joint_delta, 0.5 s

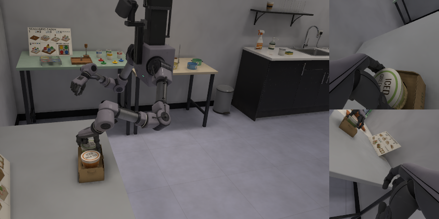R joints 10 24 120 -128 74 147, 474 -147 112, 34 14 -93, 61 72 33, 16, tips 15 25 108, 23 68 110, 5 44 75, -11 40 66, -27 37 60. L joints 24 52 90 83 -88 -47, 513 467 93, 3 -5 -100, -59 80 -5, 96, tips 15 14 122, 26 -104 125, 5 -105 126, -11 -40 62, -27 -38 57. Torso joints 362. Base. Camera 725 1643 855, -42 -81 -42, -90 42 9

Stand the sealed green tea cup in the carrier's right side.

R500500500500500500499t500500500i500499500m500500500r500500500l500500500 L502506506506498507500t501497501i500498499m500499500r500500504l500501502 B500500500
